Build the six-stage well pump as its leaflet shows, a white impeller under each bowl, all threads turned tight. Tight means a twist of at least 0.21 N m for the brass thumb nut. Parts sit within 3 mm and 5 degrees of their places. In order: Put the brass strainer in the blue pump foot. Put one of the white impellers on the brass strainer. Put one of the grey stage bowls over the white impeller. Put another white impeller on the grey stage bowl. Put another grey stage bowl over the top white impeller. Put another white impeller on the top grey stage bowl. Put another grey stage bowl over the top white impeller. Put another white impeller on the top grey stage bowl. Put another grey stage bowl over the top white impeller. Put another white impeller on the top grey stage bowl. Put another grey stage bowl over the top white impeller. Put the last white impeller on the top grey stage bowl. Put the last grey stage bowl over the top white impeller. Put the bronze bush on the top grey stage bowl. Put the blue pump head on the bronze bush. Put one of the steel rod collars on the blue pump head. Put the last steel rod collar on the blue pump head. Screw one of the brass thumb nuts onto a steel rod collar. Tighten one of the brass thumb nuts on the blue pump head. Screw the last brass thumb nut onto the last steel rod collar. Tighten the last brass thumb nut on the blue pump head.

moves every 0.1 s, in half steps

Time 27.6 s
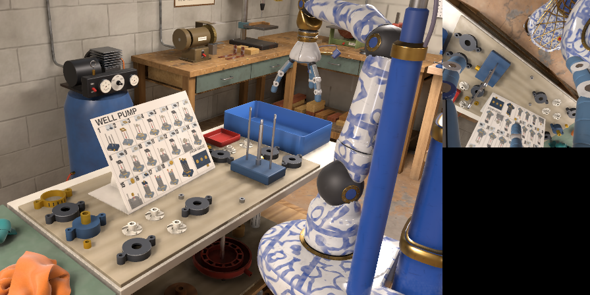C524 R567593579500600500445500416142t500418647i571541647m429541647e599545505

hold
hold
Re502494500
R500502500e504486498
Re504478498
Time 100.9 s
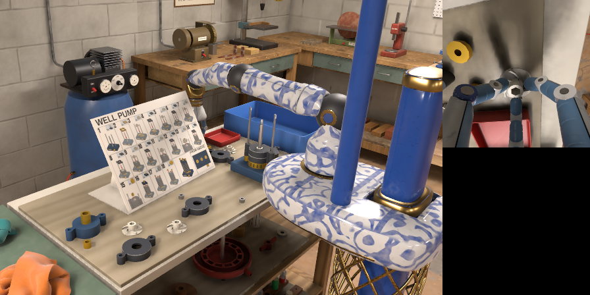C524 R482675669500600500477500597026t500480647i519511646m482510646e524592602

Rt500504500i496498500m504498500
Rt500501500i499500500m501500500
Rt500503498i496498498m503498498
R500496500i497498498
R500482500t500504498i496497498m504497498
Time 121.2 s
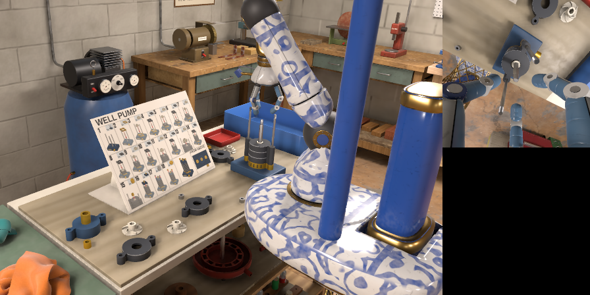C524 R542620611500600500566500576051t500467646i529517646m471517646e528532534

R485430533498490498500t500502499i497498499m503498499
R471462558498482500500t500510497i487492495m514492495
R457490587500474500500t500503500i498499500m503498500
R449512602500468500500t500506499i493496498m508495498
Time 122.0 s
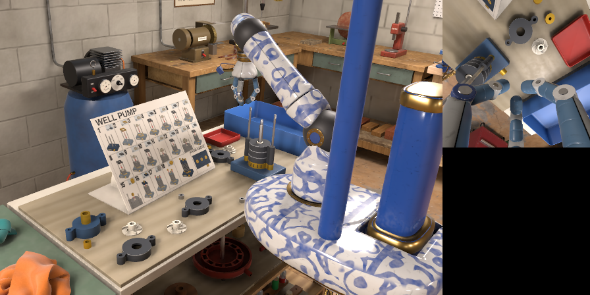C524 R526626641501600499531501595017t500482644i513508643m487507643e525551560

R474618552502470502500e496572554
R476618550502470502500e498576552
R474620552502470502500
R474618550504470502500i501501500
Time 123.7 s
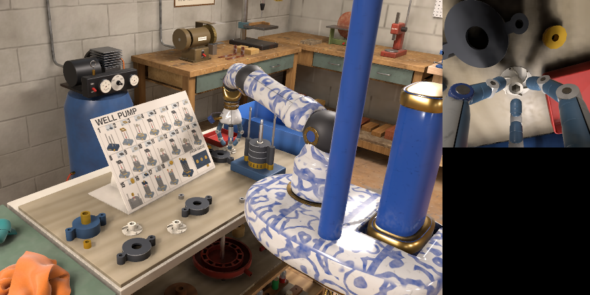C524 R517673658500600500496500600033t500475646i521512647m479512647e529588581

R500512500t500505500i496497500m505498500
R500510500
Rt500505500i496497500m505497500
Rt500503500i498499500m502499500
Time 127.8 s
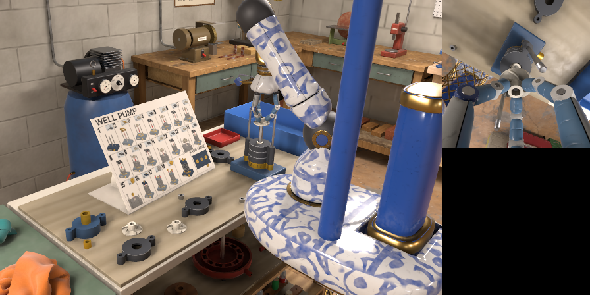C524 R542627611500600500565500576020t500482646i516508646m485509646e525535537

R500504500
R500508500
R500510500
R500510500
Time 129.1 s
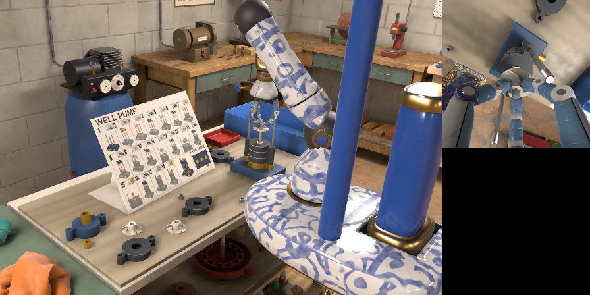C524 R542633611500600500565500576020t500482646i515509646m484509647e524537538

R500550500
R500558500e482524521
R500548500
R498532500t500503499i498498499m504498498
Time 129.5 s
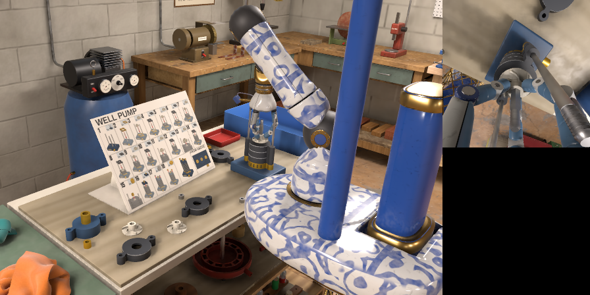C524 R542643611500600499565500576020t500482646i515509646m484509647e521541542

R500514500t500501500i499499500m501499500
R500506500t500499500i501500500m499500500
Rt500498500i501501500m498500500
Rt500498500i502501500m498501500
Rt500497500i503502500m497501500
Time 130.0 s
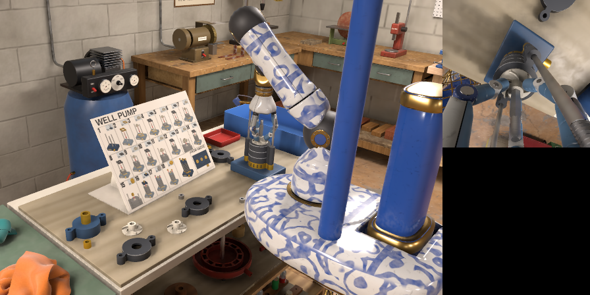C524 R542644611500600500565500576024t500479647i517510646m482509647e521542543

Rt500495500i505503500m494503500
Rt500496500m494504500
hold
R500498500
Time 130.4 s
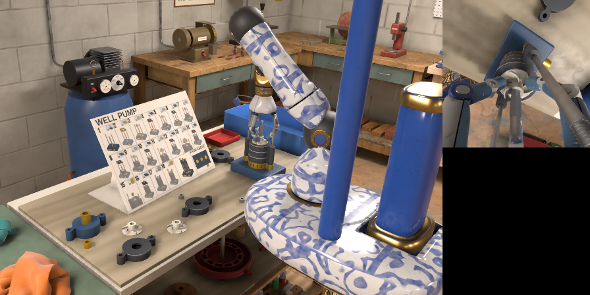C524 R542644611500600500565500576034t500475647i521512646m477513647e521542543

R500484500m500501500
R500464500t500498500i502501500m500501500
R500434500t500493500i507504500m495503500
R500406500t500487500i511506500m490505500
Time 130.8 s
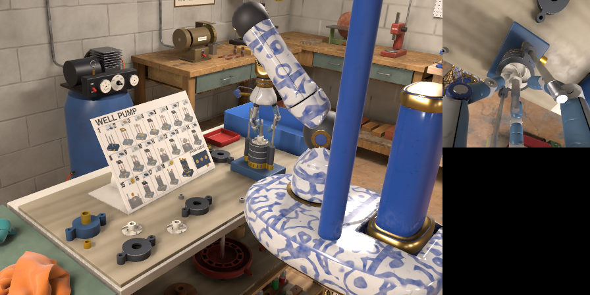C524 R542637611500600500565500576038t500473647i523513646m476514647e523539540

R500388500t500483500i515508500m486508500e521466462
R498382500t500482500i516509500m484509500e521470466
R489402509498510500500t500485500i515508500m486508500
R476430520498522500500i510506500
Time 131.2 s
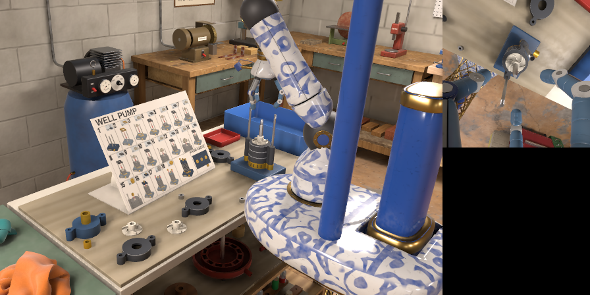C524 R541613612500600500568500573081t500451647i542524647m458524647e527532534

R457460537500540500500
R442484549500556500500t500498500
R431498558500566500500
R427506562500570500500
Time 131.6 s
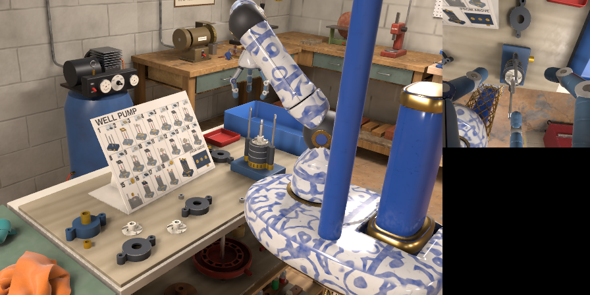C524 R529609622500600500591500541088t500448647i545526647m455526647e521540540

R424522564500572500500
R422542566502570500500e469580562
R429572562502560502500e471582556
R440600551502550502500e476580548
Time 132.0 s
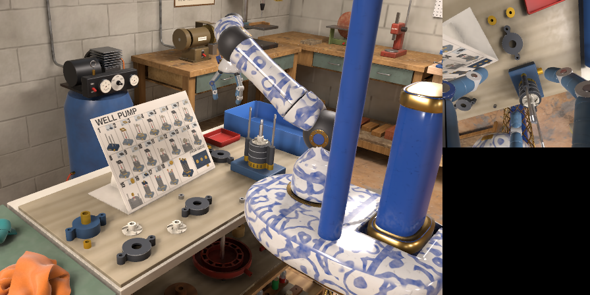C524 R515617633501600499600499500088t500448647i545526647m455526647e515556552

R457618537502534502500e479572534
R474628522502520502500e478566520
R487634511502510502500e477564512
R496634504
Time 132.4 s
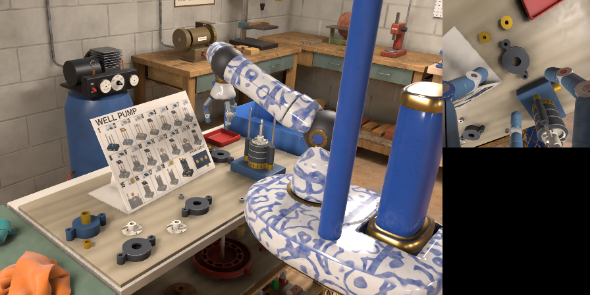C524 R509646639501600499598499481088t500448647i545526647m455526647e510570559

R500628500
R500616500
R502588500
R502558500
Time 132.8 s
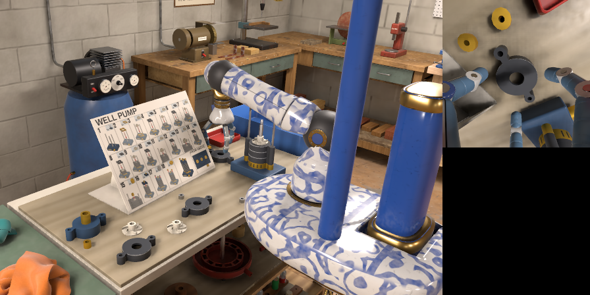C524 R509667639500600499598499482088t500448647i545526647m455526647e508581561

R502532500
R500514500
hold
hold
hold
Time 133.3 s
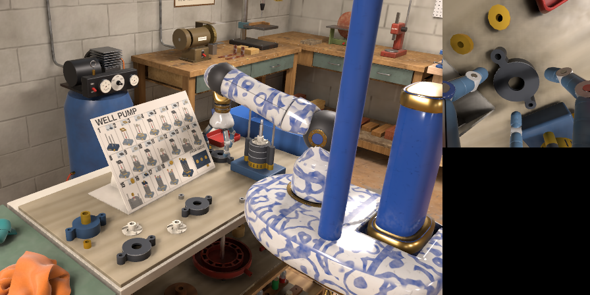C524 R509670639500600500598500482088t500448647i545526647m455526647e508583562

R500512500
R500526500e496520500
R502528500
R502522500t500503500i498499500m502499500
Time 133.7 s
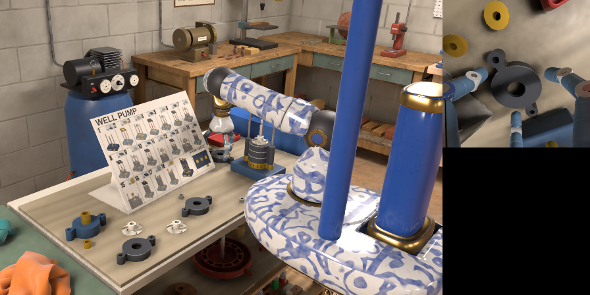C524 R509674639500600500598500482088t500448647i545526647m455526647e508586562

R500516500t500508500i493496500m507496500
R500512502t500512500i490494500m510494500
Rt500512500i490494500m510494500
Rt500502499i497498499m503498499
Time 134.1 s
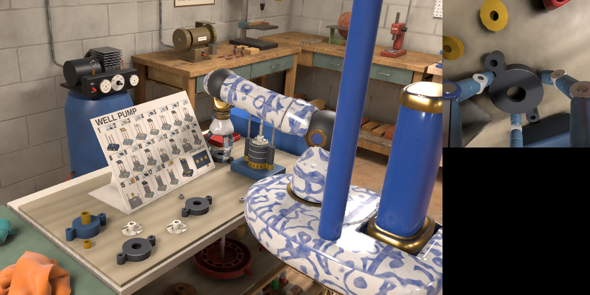C524 R509677639500600500598500481070t500458647i538522647m462522647e508587563

Rt500506498i492495498m509495497
Rt500512497i484491496m516491495
R500496498t500516496i480489494m520489494
R500482498
R500462500i481490495
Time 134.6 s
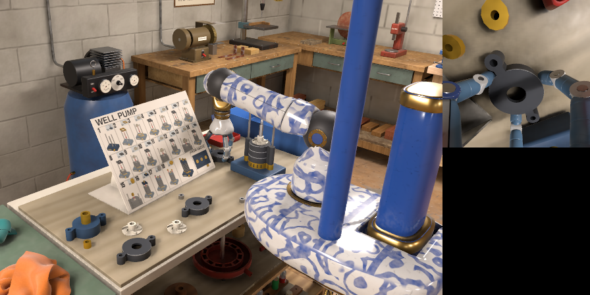C524 R509675639500600500598500482068t500459646i537521646m463521646e508586562

R500432500
R500408500t500514497
R500388500500500500500e505446484
R500376500e509446485
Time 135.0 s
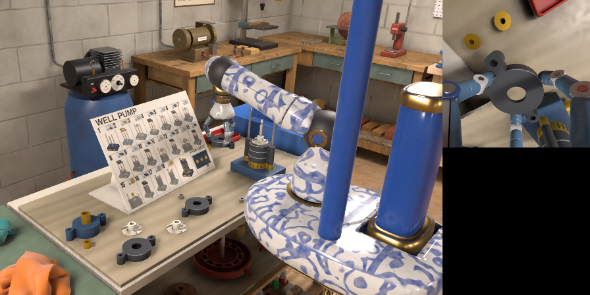C524 R509661639500600500598500482068t500459646i536521646m463521646e509577560

R500372500e515446491
R500374500e519450494
R500374500
R502376496
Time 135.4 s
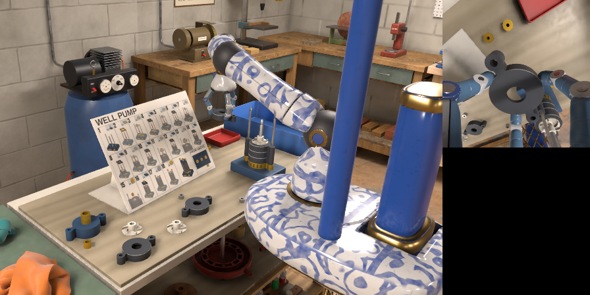C524 R509632639500600500598500482068t500459646i536521646m463521646e512565557

R515382487
R528396472
R550428450e504448452
R570460430e494446431
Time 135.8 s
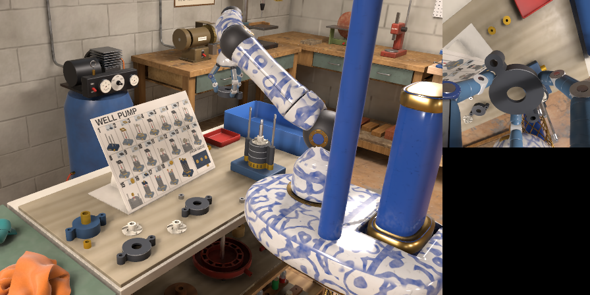C524 R515611633500600501598500482068t500459646i536521646m463521646e516554552

R581490416498502500500e494448423
R586508413e500452426
R581514416e503460434
R572514426e506466446
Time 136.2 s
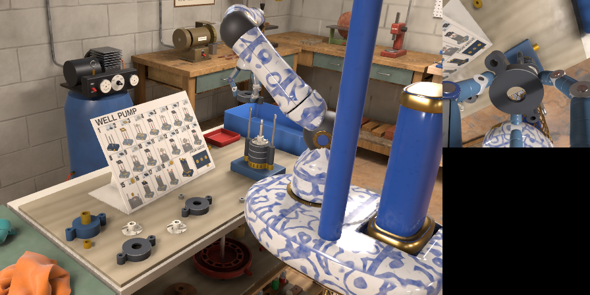C524 R531610616499600501598501481068t500459646i536521646m463521646e516543536

R555510446e505478462
R535508467
R517504483
R507502493
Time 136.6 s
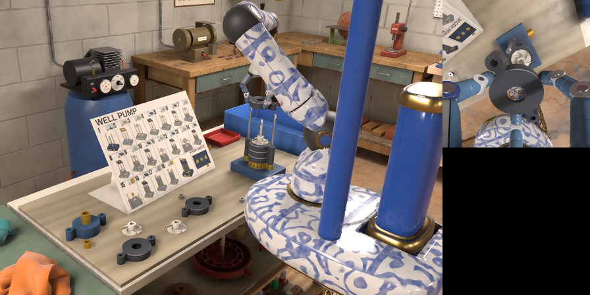C524 R540612609499600500598501481068t500459646i536521646m463521646e517540531

hold
hold
hold
R502502502
R504504504
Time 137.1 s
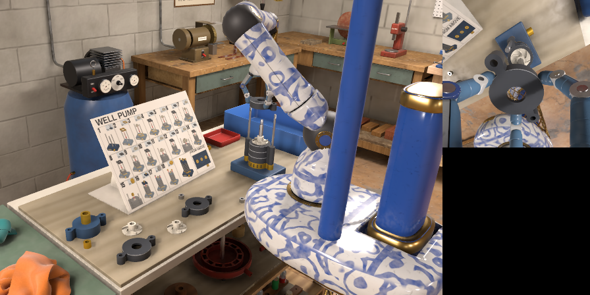C524 R540612608500600500598500481068t500459646i536521646m463521646e517540531

R506508504
R506508504
R505508506
R505508506
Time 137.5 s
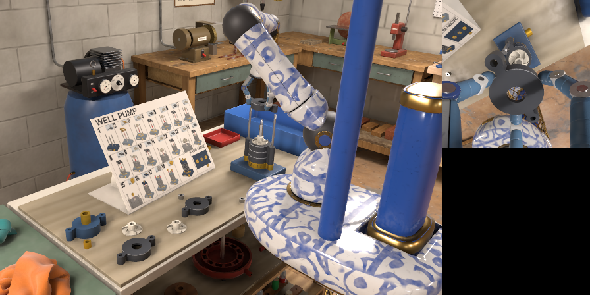C524 R541614609500600500598500481068t500459646i536521646m463521646e517540533

R505508506
R506508504
R506508504
R504510502
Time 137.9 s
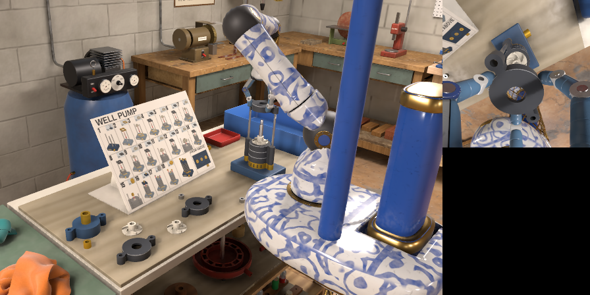C524 R542616611500600500598500481068t500459646i536521646m463521646e517541534

R502512500
R500512500
R500508500
hold
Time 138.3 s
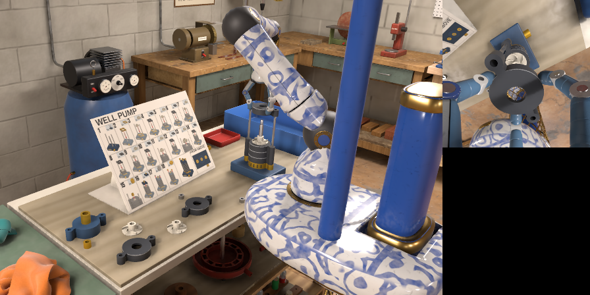C524 R542618611500600500598500481068t500459646i536521646m463521646e517542535

R500500500
hold
hold
R500520500
R500544500
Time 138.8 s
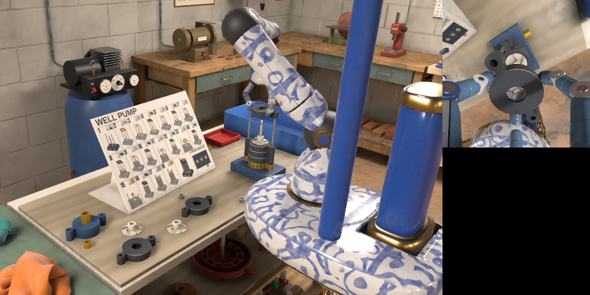C524 R542621611500600500598500481068t500459646i536521646m463521646e516542535

R500570500
R500584500e482530521
R500588500e480534524
R500582500e484532523
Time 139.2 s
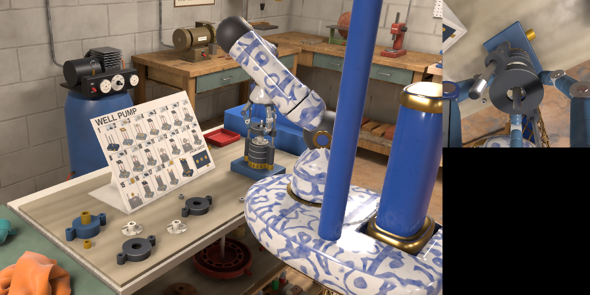C524 R542638611500600499598500481068t500459646i536521646m463521646e513548540

R500562500e491522517
R500538500t500511498i485492497m514492497e493514509
R500516500t500504499i495497499m505497499
R500506500t500499500i501500500m499500500
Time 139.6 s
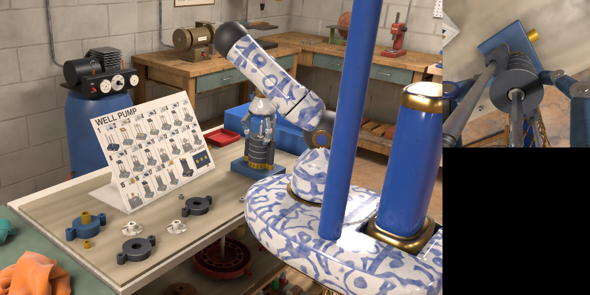C524 R542646611500600500598500481069t500458646i537521646m463521646e512551543

Rt500499500i501501500m499501500
R500500500t500498500i501501500m499501500
Rt500498500i502501500m498501500
Rt500494500i505503500m495503500
Rt500494500i506503500m495503500
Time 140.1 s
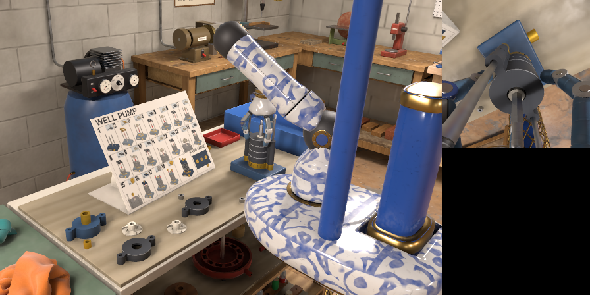C524 R542646611500600500598500481075t500455646i540523646m460523646e511551543

Rt500495500i504502500
hold
R500490500
R500472500
